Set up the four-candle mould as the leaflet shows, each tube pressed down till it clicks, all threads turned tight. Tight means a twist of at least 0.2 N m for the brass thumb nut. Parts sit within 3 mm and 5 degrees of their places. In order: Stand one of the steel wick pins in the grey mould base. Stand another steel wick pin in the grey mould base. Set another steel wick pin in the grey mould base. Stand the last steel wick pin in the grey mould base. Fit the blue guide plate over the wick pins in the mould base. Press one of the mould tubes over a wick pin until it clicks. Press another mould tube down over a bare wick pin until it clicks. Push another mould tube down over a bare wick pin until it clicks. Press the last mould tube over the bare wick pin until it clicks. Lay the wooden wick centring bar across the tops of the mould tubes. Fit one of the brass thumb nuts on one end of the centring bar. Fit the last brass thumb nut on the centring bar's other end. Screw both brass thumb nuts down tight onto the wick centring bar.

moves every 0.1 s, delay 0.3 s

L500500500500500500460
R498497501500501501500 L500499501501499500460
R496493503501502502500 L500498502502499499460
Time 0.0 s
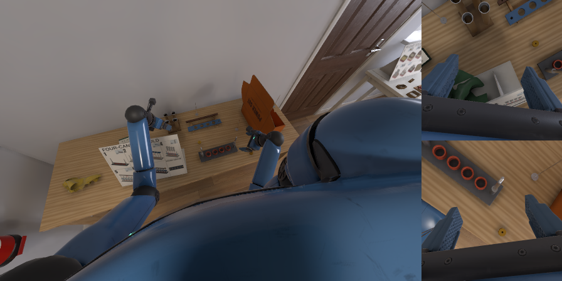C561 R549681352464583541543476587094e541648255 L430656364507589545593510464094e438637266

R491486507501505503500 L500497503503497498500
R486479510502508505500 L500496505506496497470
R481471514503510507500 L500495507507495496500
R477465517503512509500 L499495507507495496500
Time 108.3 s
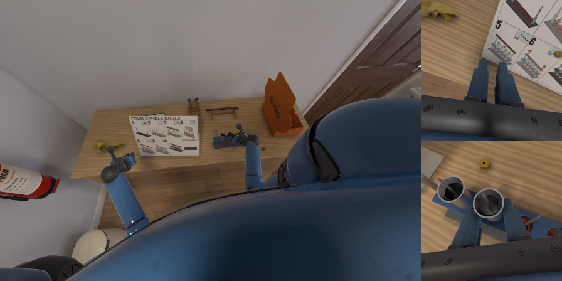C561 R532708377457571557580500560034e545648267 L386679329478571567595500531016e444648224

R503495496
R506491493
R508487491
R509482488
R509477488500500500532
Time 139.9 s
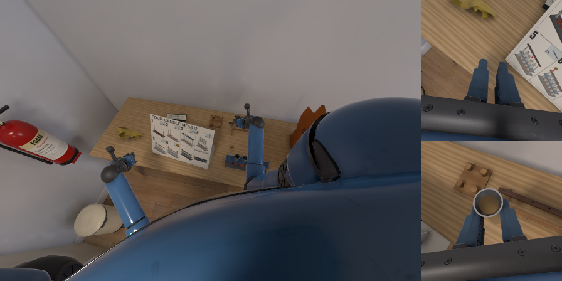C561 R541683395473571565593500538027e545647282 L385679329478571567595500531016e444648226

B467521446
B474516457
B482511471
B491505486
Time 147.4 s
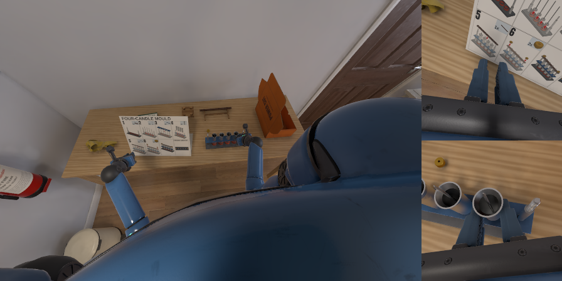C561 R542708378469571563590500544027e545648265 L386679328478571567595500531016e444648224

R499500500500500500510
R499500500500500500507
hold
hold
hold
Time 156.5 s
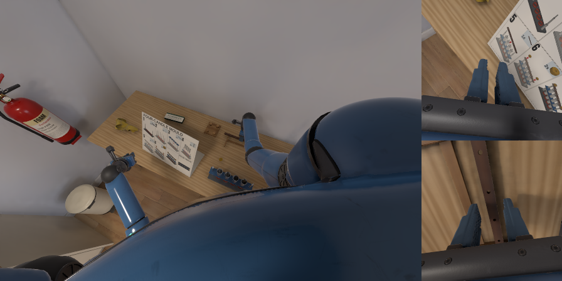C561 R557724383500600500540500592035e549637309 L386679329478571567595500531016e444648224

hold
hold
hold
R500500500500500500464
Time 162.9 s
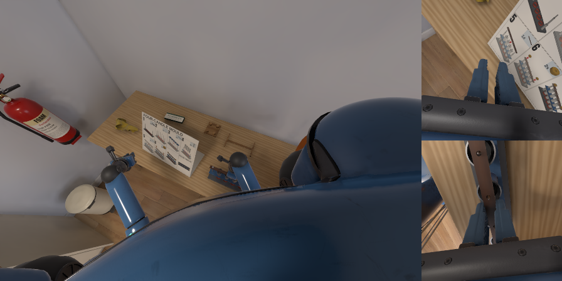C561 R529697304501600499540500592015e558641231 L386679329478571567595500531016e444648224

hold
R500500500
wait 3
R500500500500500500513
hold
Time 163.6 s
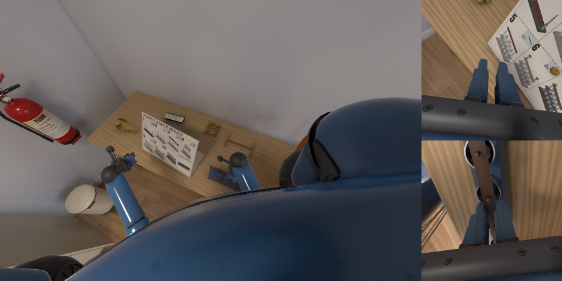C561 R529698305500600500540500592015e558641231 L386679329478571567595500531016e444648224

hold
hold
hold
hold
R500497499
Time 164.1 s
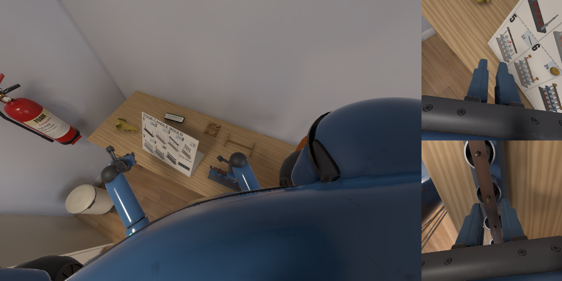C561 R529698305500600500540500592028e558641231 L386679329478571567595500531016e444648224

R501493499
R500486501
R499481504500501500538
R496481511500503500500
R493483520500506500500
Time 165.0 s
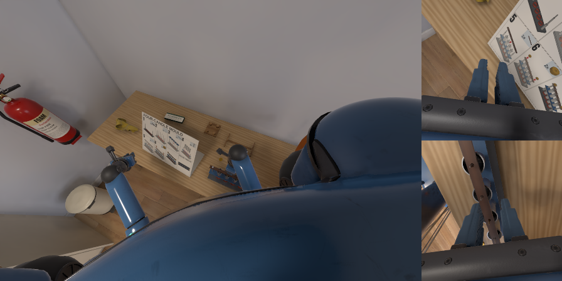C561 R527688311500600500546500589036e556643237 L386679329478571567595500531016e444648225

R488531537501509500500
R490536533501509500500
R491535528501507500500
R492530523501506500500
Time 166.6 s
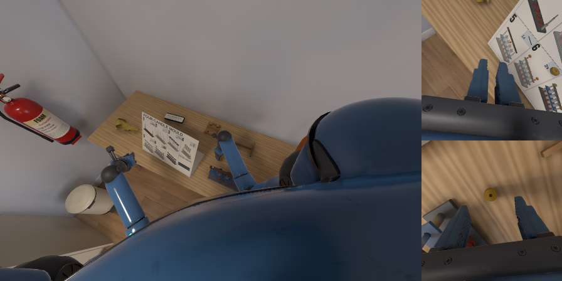C561 R517713343500600500569500573065e543648268 L386679328478571567595500531016e444648224

R499523500
R499519500
R500515500
R500510499
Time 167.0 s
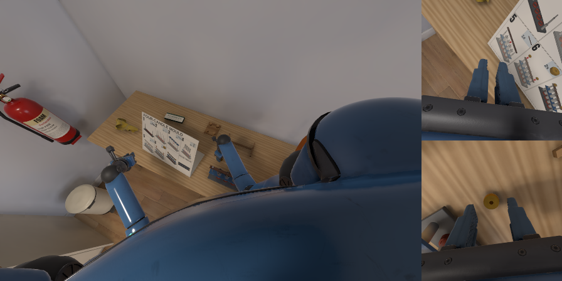C561 R517723342500600500569500573046e543648269 L386679329478571567595500531016e444648224

R500506499
R500503500
hold
hold
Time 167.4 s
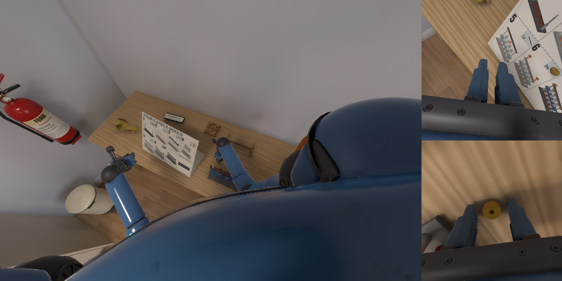C561 R516729342500600500569500573046e543648270 L386679328478571567595500531016e444648224

R500499500500500500460
R500500499500500500460
R500500499500500500460
R501500500500500500460
hold
R500499500
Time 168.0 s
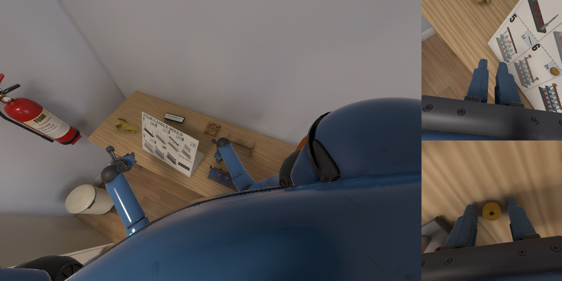C561 R516729342500600500569500573040e543648270 L386679329478571567595500531016e444648224

hold
hold
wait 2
R500497500 L502498496500500500540
R500493500 L503495492500500500540
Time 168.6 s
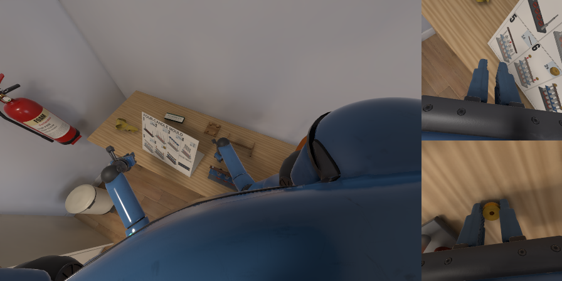C561 R516729342500600500569500573025e543648270 L386679329478571567595500531016e444648224

R500487500 L505492485500501500540
R500482501 L508490480500501500540
R499475503502501502500 L509489478500501500540
R499468507504503504500 L508489479500501500529
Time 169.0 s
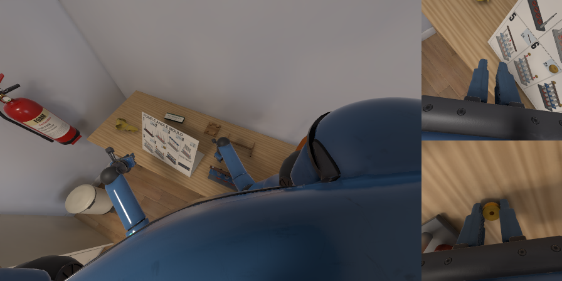C561 R517727342500600500569500573025e543648270 L387678326478571567595500530016e445648223

R498463512507504506500 L506492484
R497459516509505508500 L504495490
R496456519510505510500 L501498496500501500500
R496455521512506511500
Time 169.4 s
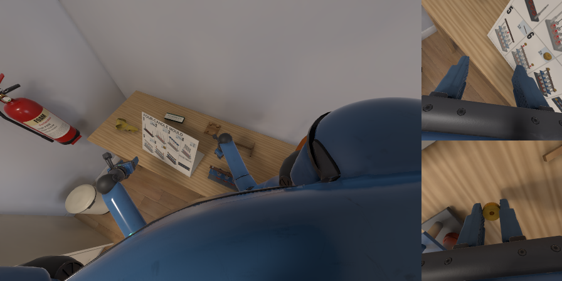C561 R516715345495600505571500571025e544648267 L390673317479571568596500529066e451648217

R496454521513506511500
R496452522513505511500
R497452522513505510500
R497452522513505510500
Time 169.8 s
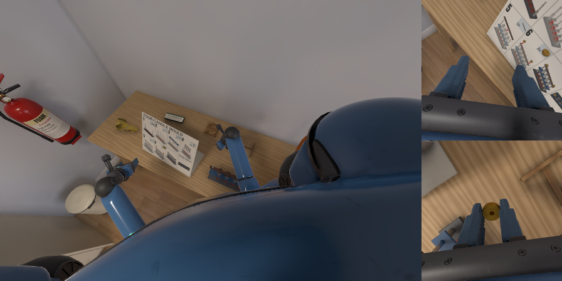C561 R514695353481596522576500564025e545648263 L391673315480571568596500528066e452647215

R497451522514504510500
R497450522515504510500
R497450522515504510500
R497450522514504509500
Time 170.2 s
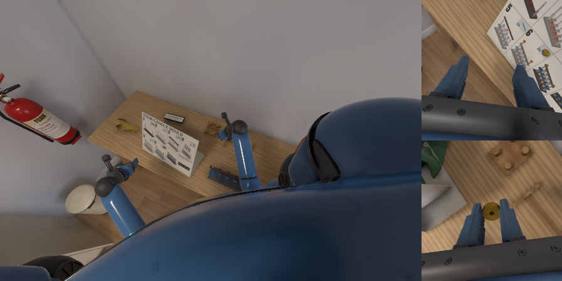C561 R513674363469585543581500559025e545648263 L391673315480571568596500528066e452647215

R497449521514503509500
R497449521515503509500
R498449522516503509500
R498448521515502509500
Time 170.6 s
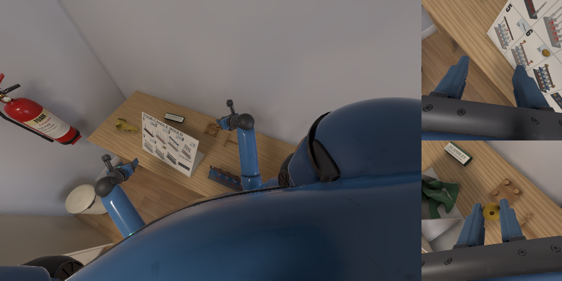C561 R511651372461569561584500554025e545648266 L391673315480571568596500528066e452647215

R498447521515502509500
R498449520515502509500
R498454518514502508500
R499461515512502506500
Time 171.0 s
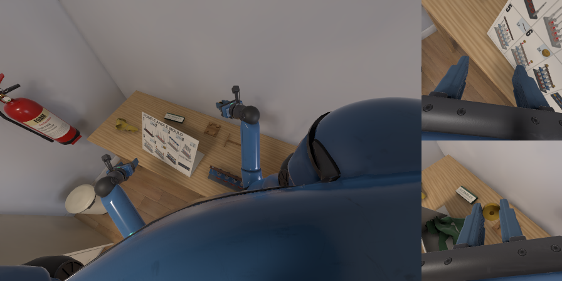C561 R510628382456547576586500550025e544648272 L391673315480571568596500528066e452647215

R499472510509501504500
R499483506505500503500
R500491502
R500497500501500500500
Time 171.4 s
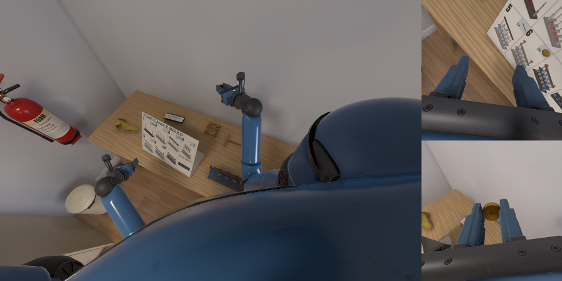C561 R510609389454526585588500548025e543647279 L391673315480571568596500528066e452647215

hold
hold
hold
B496498496
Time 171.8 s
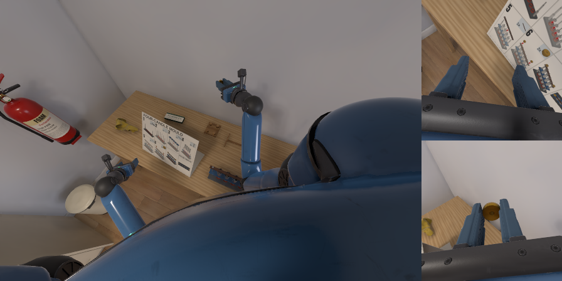C561 R510606390453523586588500548025e543647281 L391673315480571568596500528066e452647215

B490495490
B483491484
L504497497 B476487478
B469484471
B463481466
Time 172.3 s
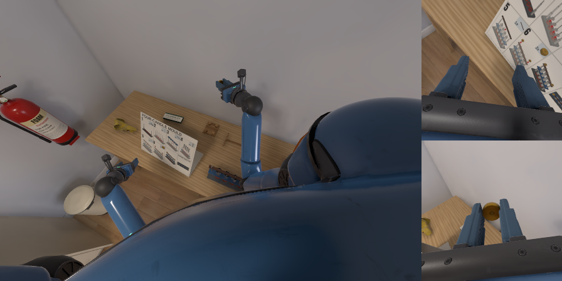C561 R510607390454523585588499548025e544646280 L391673315480571568596500528066e454647214

B459479462
B455478458
B452477454
B450475453
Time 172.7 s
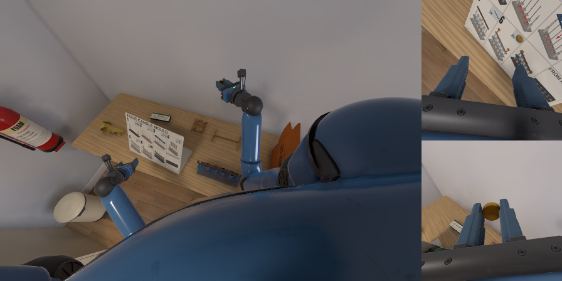C561 R510606390453523585588499548025e543647281 L391673315480571568596500528066e452647214

B449475452
B449475452
B449475453
B452476455
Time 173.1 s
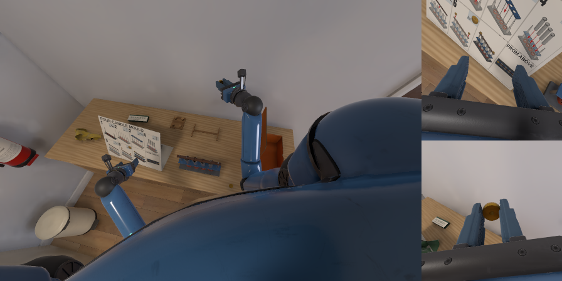C561 R510606390453523585588499548025e543647281 L391673315480571568596500528066e453647214

B456478458
B460480462
B464482466
B470485472
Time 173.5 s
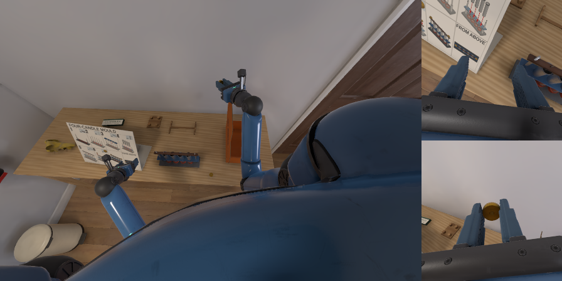C561 R509606390453523585588500548025e542647281 L391672315480571568596500528066e451647215

B477488478
B484491484
B491495491
hold
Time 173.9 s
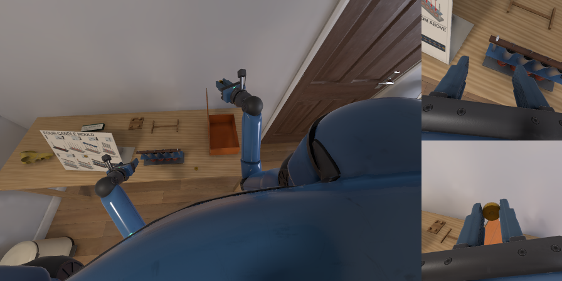C561 R509606390453523585588500548025e542647282 L391672315480571568596500528066e451647215

hold
hold
hold
hold
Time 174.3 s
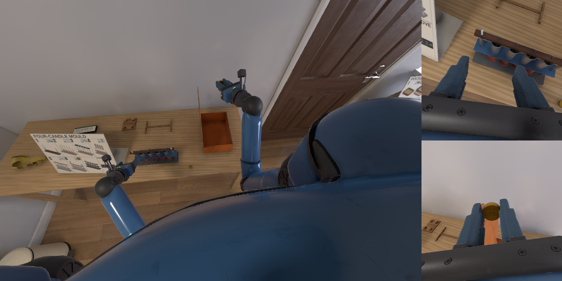C561 R509606390453522585588500548025e542647282 L391672315480571568596500528066e451647215

hold
hold
hold
hold
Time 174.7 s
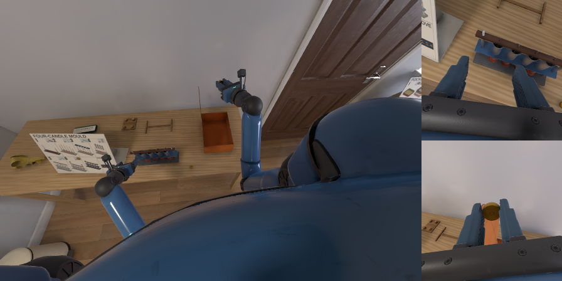C561 R510606390453523585588499548025e543647281 L391673315480571568596500528066e453647214

L504503501499501500500
L510505502497503499500
L519509503495506499500
L526513504493508498500
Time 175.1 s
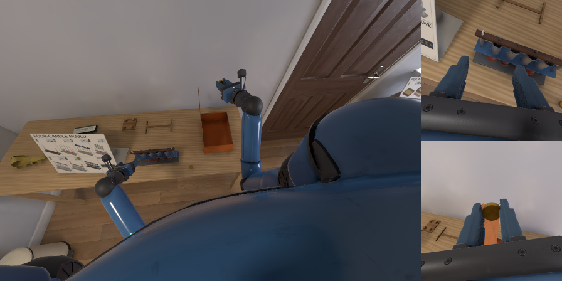C561 R510606390453523585588499548025e543647281 L391673315480571568596500528066e452647215

L533517506491510498500
L536519507489512498500
L538520507488513499500
L538520507488513499500
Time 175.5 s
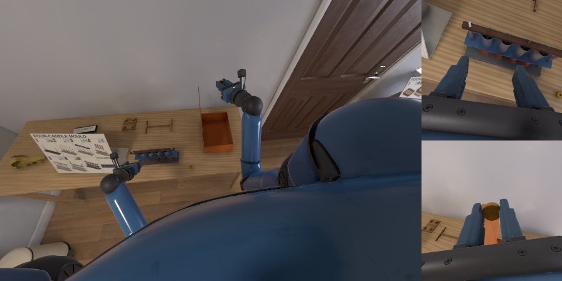C561 R510606390453523586588499548025e543647281 L399677317487576564598500520066e451648215

L538520506489513499500
L537519506489513500500
L537519506489513501500
L537519506489513501500
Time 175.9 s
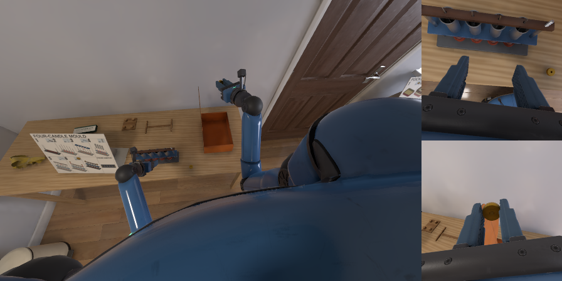C561 R510606390453523586588499548025e543647281 L415686320499586551600501502066e448648218

L536519506489513502500
L536519506489513502500
L536519506489513503500
L536518506490513503500
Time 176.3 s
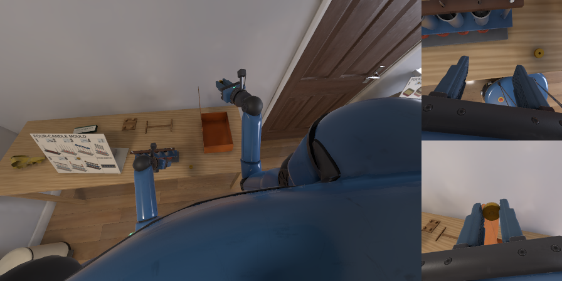C561 R510606390453523586588499548025e543647281 L432695323506594535598500482066e445648225

L536518507490513504500
L535518507490512504500
L531516506491510504500
L526513504492509504500
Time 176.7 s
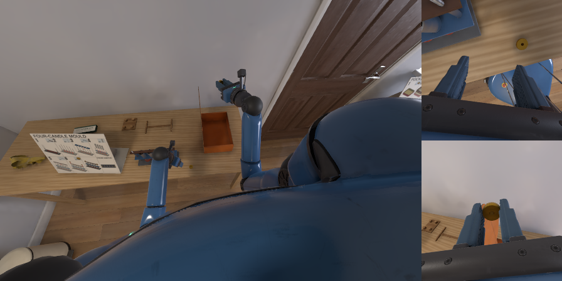C561 R510606390453523586588499548025e543647281 L448703326507598518593500462066e445647235

L518509503495507503500
L511505502497504502500
L505502500
hold
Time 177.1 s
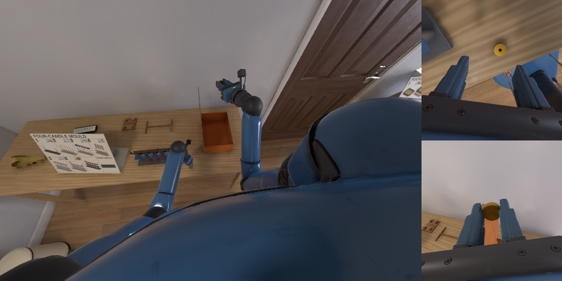C561 R510606390453523586588499548025e543647281 L462711328501600502585500448066e449645248

hold
L500500500
L500501500500500500480
L500504500
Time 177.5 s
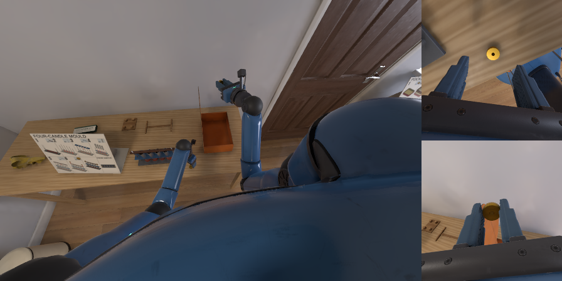C561 R510606390453523585588499548025e543647281 L465712329499600500583500445066e450644251

L500508500
L501515499
L501521498
L501524498
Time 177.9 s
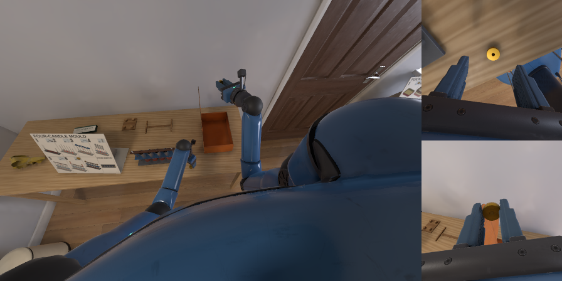C561 R510606390453523585588499548025e543647281 L465713329500600500583500445066e450644251

L501523499
L500519500
L500515500
L500510500
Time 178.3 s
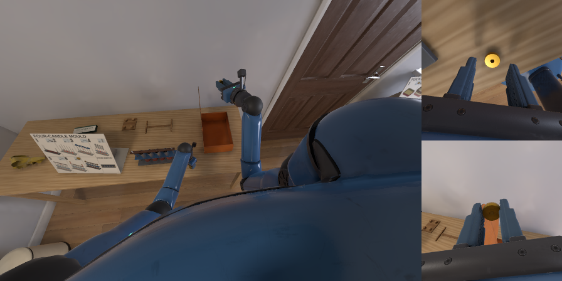C561 R510606390453523586588499548025e543647281 L465722329500600499583500445046e451643253

L500506499
hold
hold
L500500500
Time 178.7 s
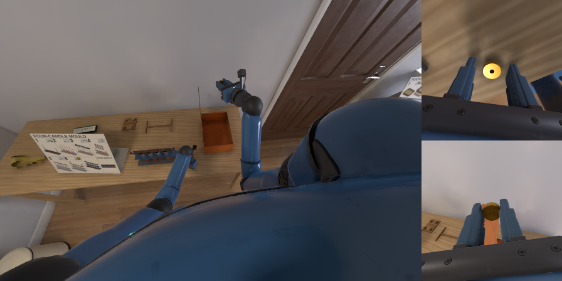C561 R510606390453523585588499548025e543647281 L465729328500600499583500445046e451642255

hold
L500500500500500500460
L500499500500500500460
L500499500500500500460
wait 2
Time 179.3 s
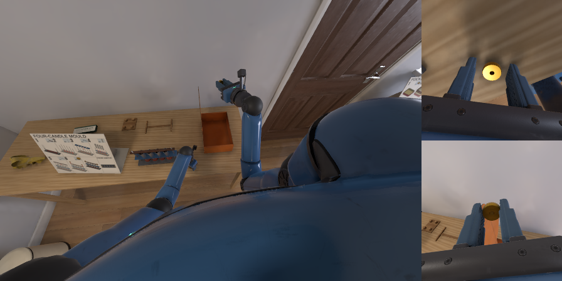C561 R510606390453523585588499548025e543647281 L465730328500600500583500445046e451642255

L500500500501500500470
hold
hold
hold
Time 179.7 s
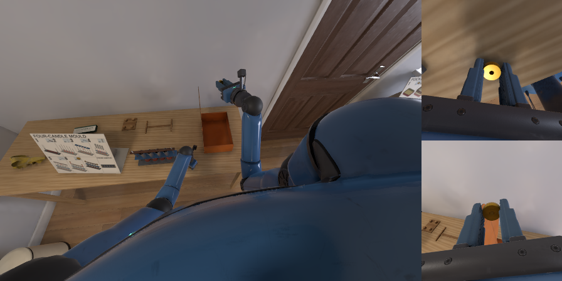C561 R510606390453523585588499548025e543647281 L465729329500600500583500445026e451642255

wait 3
L500497500
L500493500
L499487500
L498482499500499499500
L492477501501497499500
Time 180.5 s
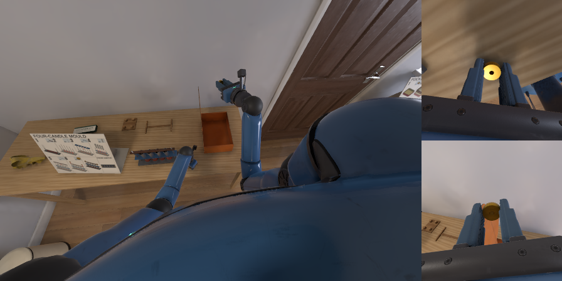C561 R510606390453523585588499548025e543647281 L465729329500600500583501445026e451642255

L483474502502495499500
L473472503503492498500
L465471505505490497500
L459472506506488497500
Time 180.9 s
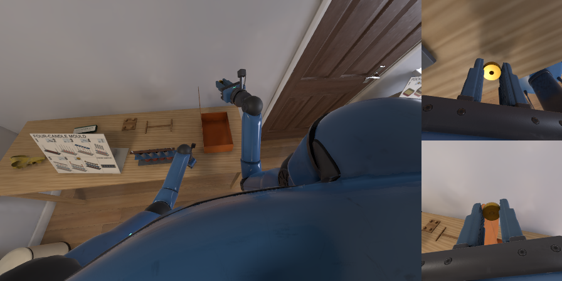C561 R510606390453523585588500548025e543647281 L463721329500600501584500446026e450644251

L457472506506487497500
L456471506506487498500
L456471506507487499500
L456472507507487499500
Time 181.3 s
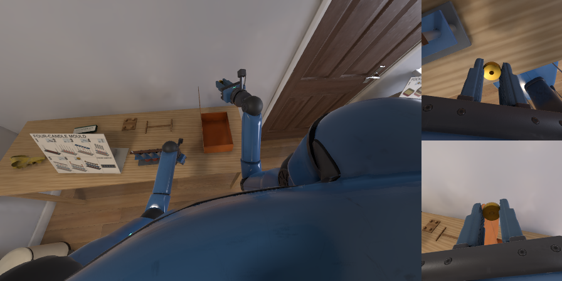C561 R510606390453523585588499548025e543647281 L449709331504600509591500460026e445645245

L455472507507488499500
L453475507505489499500
L452479507501489500500
L451485507497490501500
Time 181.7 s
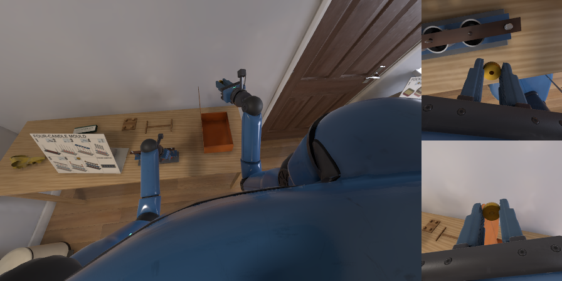C561 R510606390453523585588499548025e543647281 L429696333504598520598500479026e441646243

L450492507493491501500
L449497508490491500500
L449499508489492500500
L454499507489493500500
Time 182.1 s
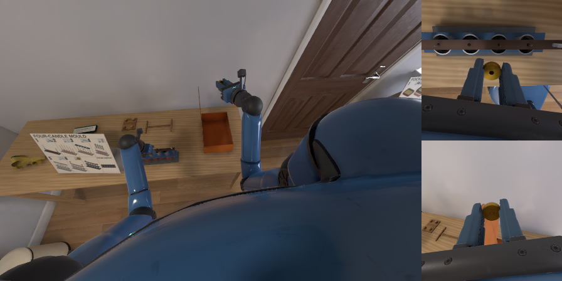C561 R510606390453523586588499548025e543647281 L408687336501597523600500495026e435644249

L461499505490495500500
L473499503493497500500
L484498502496498501500
L493498501
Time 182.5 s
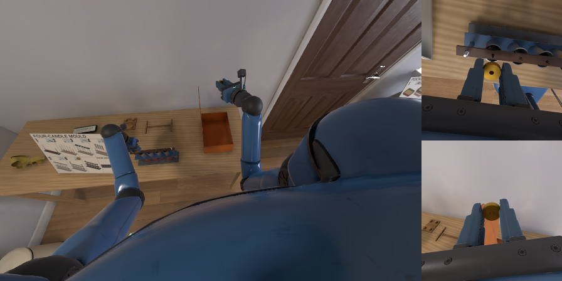C561 R510606390453523585588499548025e543647281 L386686339500600507600499507026e423635265

L498499500
hold
hold
L500501500
